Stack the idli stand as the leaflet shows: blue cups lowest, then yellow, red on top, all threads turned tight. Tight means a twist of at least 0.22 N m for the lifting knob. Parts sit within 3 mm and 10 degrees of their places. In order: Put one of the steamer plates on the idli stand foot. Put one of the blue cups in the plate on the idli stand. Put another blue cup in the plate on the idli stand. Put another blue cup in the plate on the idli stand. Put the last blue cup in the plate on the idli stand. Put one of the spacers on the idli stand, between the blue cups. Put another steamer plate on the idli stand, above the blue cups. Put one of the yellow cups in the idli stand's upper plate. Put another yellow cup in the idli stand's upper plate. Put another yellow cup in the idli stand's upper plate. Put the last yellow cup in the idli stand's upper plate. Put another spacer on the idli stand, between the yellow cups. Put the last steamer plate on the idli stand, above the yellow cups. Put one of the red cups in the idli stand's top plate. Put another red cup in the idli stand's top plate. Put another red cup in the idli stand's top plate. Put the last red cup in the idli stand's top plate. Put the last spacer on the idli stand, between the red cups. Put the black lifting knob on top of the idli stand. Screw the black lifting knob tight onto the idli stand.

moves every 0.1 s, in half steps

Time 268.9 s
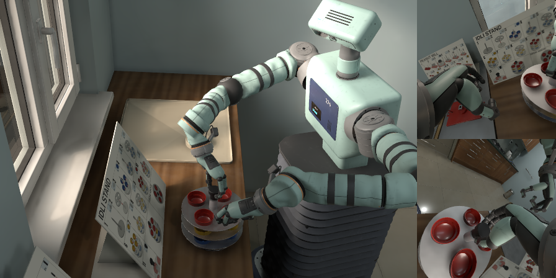C536 R515725502499600501560501420029t512518604i518560605m503560605e526690586 L525711458489594533596502528027t513487591i513434592m506463563e625658438

R500496506497610500500i499485496m500494498
R501498504497612500500t502519495
R503498503499612499500i499484496
R503498503497614500500t503518495e496472499
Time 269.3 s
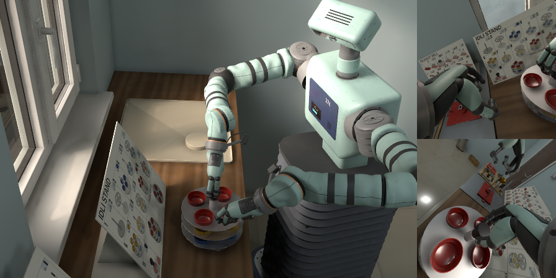C536 R515725503500600501471501404028t511519604i518560605m503560605e520688599 L525711458489594533596502528027t513487591i513434592m506463563e625658438

R500498503499614501500
R500496503499614501500t504516496i499485497
R500496503499614501500i499486497
R500496503499604501500t502516496m501495499
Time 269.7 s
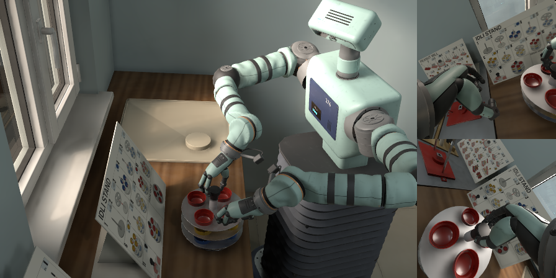C536 R515725502501600499409500459028t513519604i518560606m503559605e523681589 L525711458489594533596502528027t513487591i513434592m506463563e625658438

R500496503500562503500t501515496i499487497
R500496503501522501500t501510498i499491498m500497499
R501496504501508501500t501503500i500498500m500499500
R501496504501506501500t501500500i500501500m499501500
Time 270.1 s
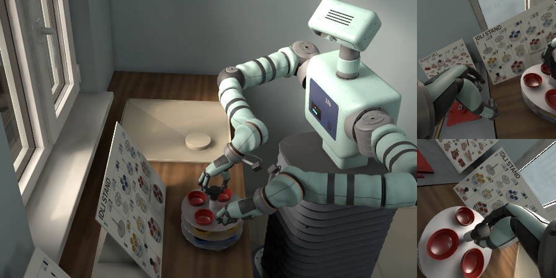C536 R515725502500600500402500478030t513517605i518560606m503560605e527678583 L525711458489594533596502528027t513487591i513434592m506463563e625658438

R501498504500504500500t500499500i500502500m500502500
Rt500499500i500503500m500502500
Rt500498500i500503500m500503500
Rt500496500i500505500m500505500
